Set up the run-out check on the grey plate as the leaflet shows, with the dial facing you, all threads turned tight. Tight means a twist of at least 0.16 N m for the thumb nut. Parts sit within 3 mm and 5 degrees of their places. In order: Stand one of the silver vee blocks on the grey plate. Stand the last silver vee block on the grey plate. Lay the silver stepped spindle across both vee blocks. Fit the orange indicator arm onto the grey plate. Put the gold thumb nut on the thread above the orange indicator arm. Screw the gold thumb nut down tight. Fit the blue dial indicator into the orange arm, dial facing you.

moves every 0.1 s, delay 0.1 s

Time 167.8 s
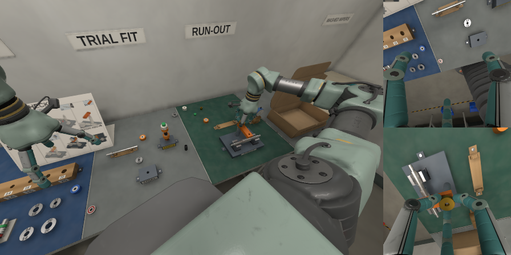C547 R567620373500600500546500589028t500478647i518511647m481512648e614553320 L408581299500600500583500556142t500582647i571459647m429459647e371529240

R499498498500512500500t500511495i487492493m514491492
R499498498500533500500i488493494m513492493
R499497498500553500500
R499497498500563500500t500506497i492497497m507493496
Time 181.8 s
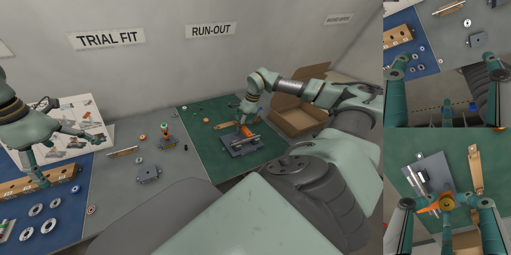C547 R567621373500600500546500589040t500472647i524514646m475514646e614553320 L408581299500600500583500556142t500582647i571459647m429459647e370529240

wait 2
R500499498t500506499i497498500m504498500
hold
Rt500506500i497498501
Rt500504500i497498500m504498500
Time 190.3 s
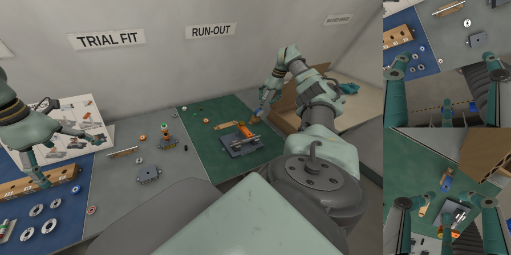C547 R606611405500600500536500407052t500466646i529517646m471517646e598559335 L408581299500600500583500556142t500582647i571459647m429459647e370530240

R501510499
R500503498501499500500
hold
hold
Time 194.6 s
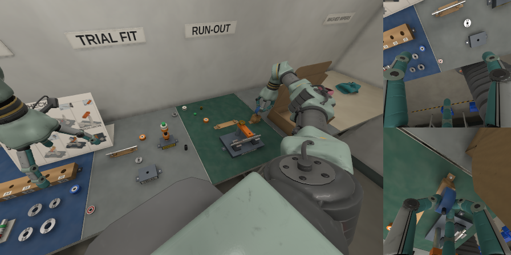C547 R607624405500600500536500407014t500479646i506510642m495510642e598563335 L408580299500600500583500556142t500582647i571459647m429459647e370529239

R496452493i488478486m510478488
R492450487t500530483i489478487m509478489
R485458476t500529483i490478488m508478489
R478468465501501500500i491478488m507478490
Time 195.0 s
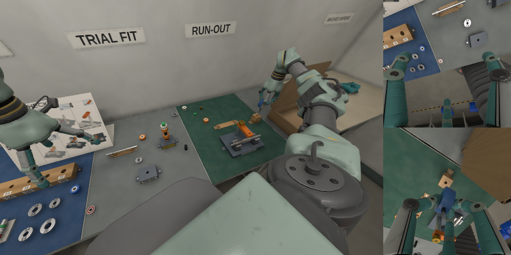C547 R605608402500600500536500407014t500478647i506510642m495510642e603557331 L408580299500600500583500556142t500582647i571459647m429459647e370529239

R472476454i492478489m506478491
R465477445
R461477438500500501500t500531482i493478489m504478491
R458477434i494478489e526473462
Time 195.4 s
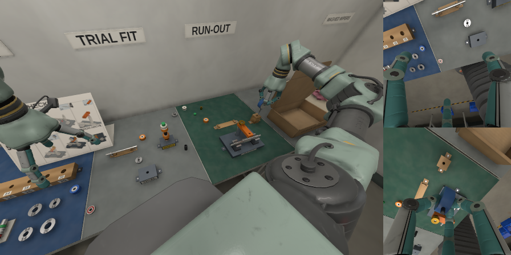C547 R594600386501600501536501407013t500477647i507509642m495509642e615550318 L408580299500600500583500556142t500582647i571459647m429459647e370529240

R457477433500500501500i495478490m503478491
R457477434i495477490m502478492
R460484439501500501500
R468499451i496477491m501477492
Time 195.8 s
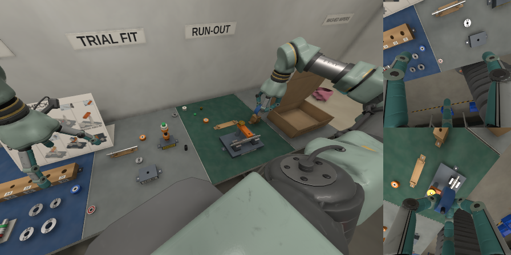C547 R579594364501600502536502407013t500477647i507509642m494509642e622543307 L408581299500600500583500556142t500582647i571459647m429459647e370529240

R478512465
R488519481
R495516492
R498509498
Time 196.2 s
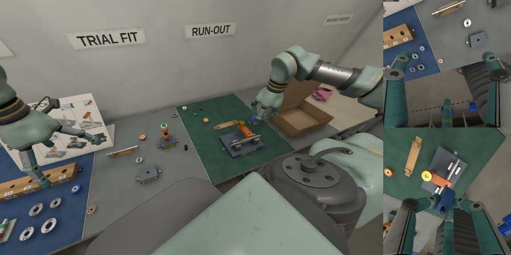C547 R574599355500600503536502407013t500477647i507508643m494508642e624542303 L408581300500600500583500556142t500582647i571459647m429459647e370529240

hold
R499499498500500501500t500532481m500478493
R500498498
hold
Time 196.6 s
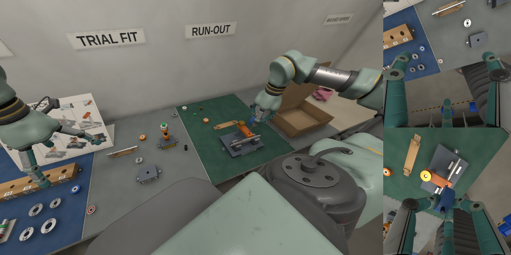C547 R574600355499600502536502407013t500477647i507508643m494508642e624542303 L408581299500600500583500556142t500582647i571459647m429459647e370529240

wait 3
R500498499
hold
R500498499
hold
Rt500533480i497478491
hold
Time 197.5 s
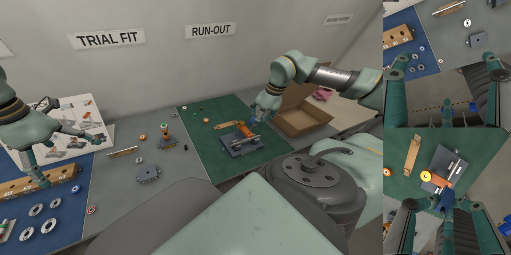C547 R574600355499600502536502407013t500477647i507508643m494508642e624542303 L408581299500600500583500556142t500582647i571459647m429459647e370529240

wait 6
R501500498
R502503497500501501500
R502505497
R501506497
R500506498
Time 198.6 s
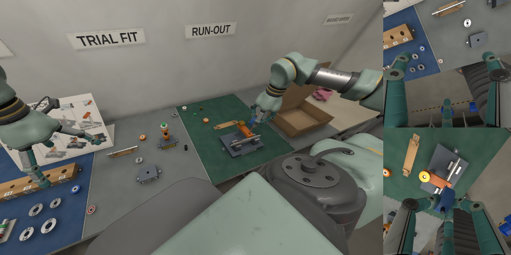C547 R574602355498600502535503406013t500477647i507508643m494508642e624542302 L408581299500600500583500556142t500582647i571459647m429459647e370529240

R499505499
R499503499
hold
R500499498
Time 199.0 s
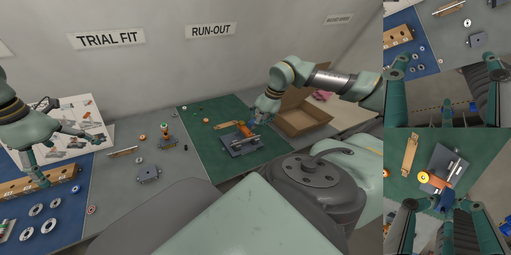C547 R574604355498600502535503406013t500477647i507508643m494508642e624542302 L408581299500600500583500556142t500582647i571459647m429459647e370529240

hold
hold
hold
R500502499
R500506499
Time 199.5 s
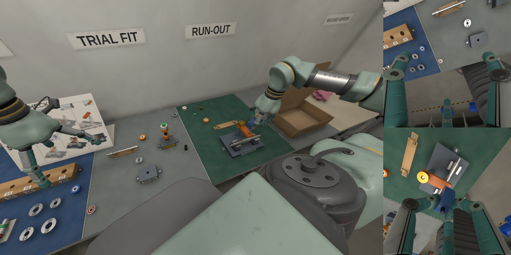C547 R574604355498600502535503406013t500477647i507508643m494508642e624542302 L408581299500600500583500556142t500582647i571459647m429459647e370529240

R500510499
R500511498
R500512498
R499512498
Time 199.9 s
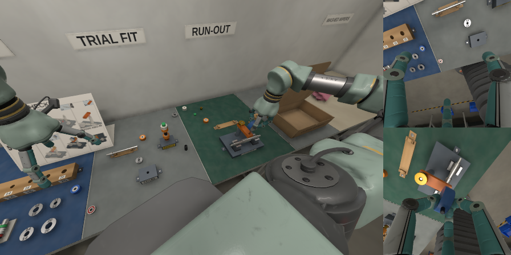C547 R574609355498600502535503406013t500477647i507508643m494508642e624542303 L408581299500600500583500556142t500582647i571459647m429459647e370529240

R499511499
R499510499
R500508499
R500506499
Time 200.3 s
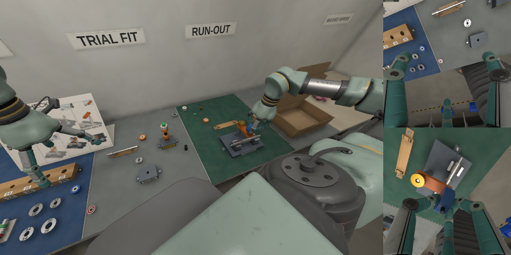C547 R574613355498600502535502406013t500477647i507508643m494508642e624543303 L408581299500600500583500556142t500582647i571459647m429459647e370529240

hold
hold
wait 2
R500500498t500518491i498489496m503493497
Rt500499500i499500500m501500500
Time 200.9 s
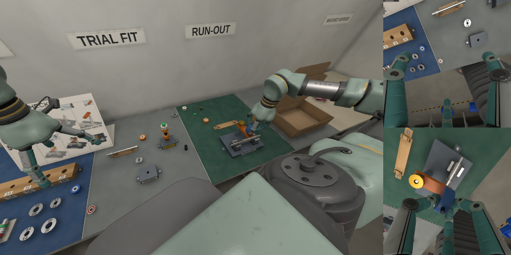C547 R574614355498600502535503406013t500477647i507508643m494508642e624543304 L408581300500600500583500556142t500582647i571459647m429459647e370529240

R501499497t500498500i501501500m499501500
Rt500497500i502501500m497501500
R501498497t500497500i504501500m496501500e499504502
R500497497t500493500i512505502m488505502
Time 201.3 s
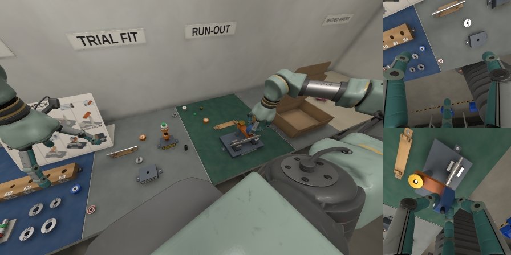C547 R575614355498600502535503406019t500473647i508510643m493510642e624543303 L408581300500600500583500556142t500582647i571459647m429459647e371529240

R499492498t500485500i521509503m478509504
R499487498t500489500i520508503m480508504
R500476499t500495500m485505502
R501467498i507502501
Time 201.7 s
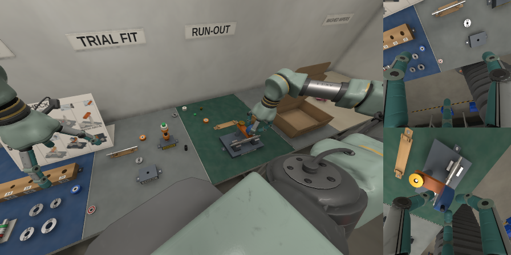C547 R575612354498600502535503406053t500460647i527517646m473518646e624543302 L408581299500600500583500556142t500582647i571459647m429459647e370530240

R507458494i504501500m496501500
R515456488
R530459479e510485468
R541467472e512483456
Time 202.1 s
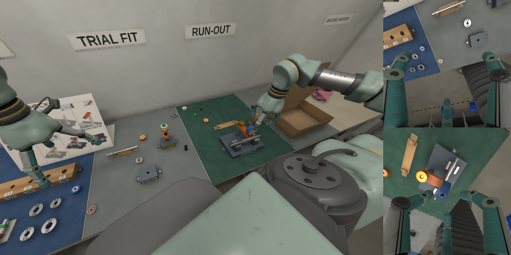C547 R578599352498600502535503406060t500461647i532519646m468519646e626539296 L408581299500600500583500556142t500582647i571459647m429459647e370530240

R544474470e511484453
R540479474
R529485481
R519490487
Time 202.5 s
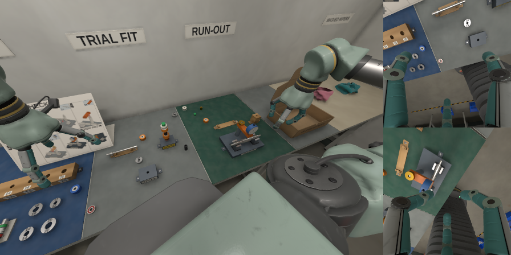C547 R592589343498600503535503406060t500461647i533519646m468519646e630533280 L408580300500600500583500556142t500582647i571459647m429459647e370529240

R509494493
hold
hold
hold
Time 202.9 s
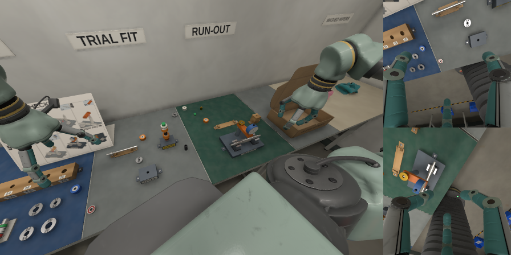C547 R596588341498600502535503406060t500461647i533519646m468519646e630532278 L408580300500600500583500556142t500582647i571459647m429459647e370529240

hold
hold
hold
hold
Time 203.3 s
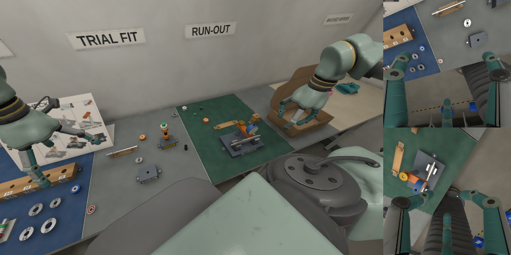C547 R596588341498600502535503406060t500461647i533519646m468519646e630532278 L408580300500600500583500556142t500582647i571459647m429459647e370529240

hold
hold
hold
hold
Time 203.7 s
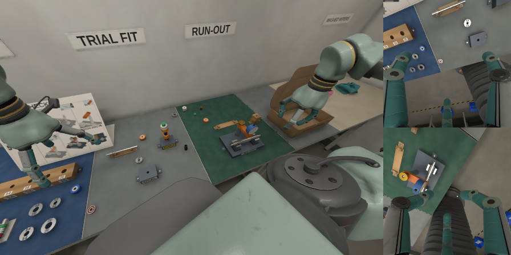C547 R596588341498600502535503406060t500461647i533519646m468519646e630532278 L408580300500600500583500556142t500582647i571459647m429459647e370529240

done
